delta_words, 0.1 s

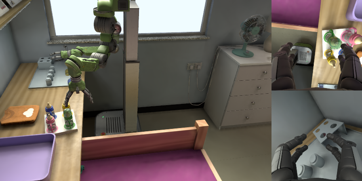R -719 853 1844, -96 29 6, 22 56 80, 54, tips 18 -35 147, 18 35 147, -18 35 147, -18 -35 147. L -318 783 1077, 0 100 0, -97 0 -25, 126, tips 18 74 147, 18 -74 147, -18 -74 147, -18 74 147. Base. Camera 977, 2 54 84, 100 -3 0

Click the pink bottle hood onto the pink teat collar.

R left 6 down 3 away 1 tipaway 9 ccw 2 tipleft 3 close 1t500500500i500500500m500500500r500500500 L right 0 B500500500
